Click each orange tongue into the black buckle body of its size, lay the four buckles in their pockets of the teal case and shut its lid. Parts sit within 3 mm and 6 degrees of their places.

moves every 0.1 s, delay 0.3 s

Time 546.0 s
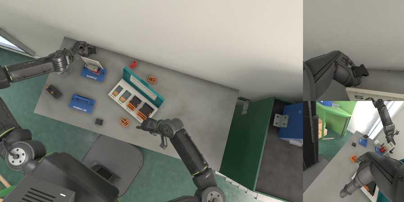C581 R501746250491597479407500537059t512490603i512588604m505536562r491534555l482533550e559691187 L424750355558581509516500401021t513484604i513437605m505463554r492466549l482466544e346682286

R512501497488519509500 L533471449501516499500t501489498i501511498
R511501497489517509500 L540485444500518499500t501488498i501512498
R509501497491515508500 L543495441499519499500t501486497i501514497
R506501497494511506500 L542501443498521500500
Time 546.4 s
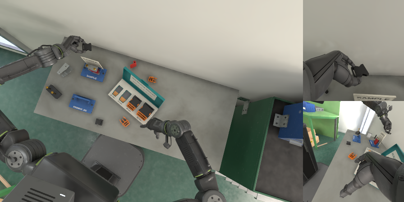C581 R505747249476591466419500558059t512490603i512588604m505536562r491534555l482533550e559693184 L425727349559581504507500400020t513483604i513438605m505462554r491464548l482465544e339680280

L539505448496523500500
R501500498e500502498 L534511453494525501500e514494515
Re501496501 L528517457494525501500e515494516
L524524455495525501500
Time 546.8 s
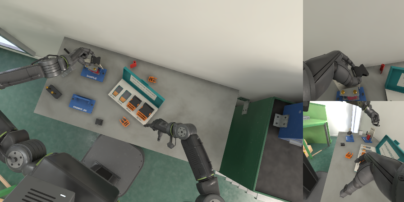C581 R508747248461584462430500572059t512490603i512588604m505536562r491534555l482533550e560694180 L438724330559580493487501401020t513483604i512438605m505462553r491464547l482465543e340679280

L521532450497523501500
L519537444500521500500
R500499499 L518539440502519500500
L517540438503517499500
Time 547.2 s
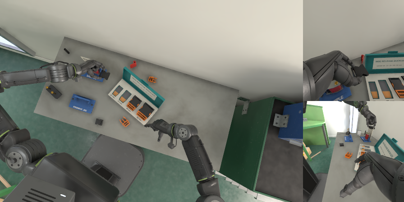C581 R508747248459583462432500573059t512490603i512588604m505536562r491534555l482533550e560693180 L448729315553580472460495408020t513482604i512438605m505462553r491464547l482465543e344678285

L516541439503516498500
L515542441503515498500
L513543446502514498500
L511540456502512498500
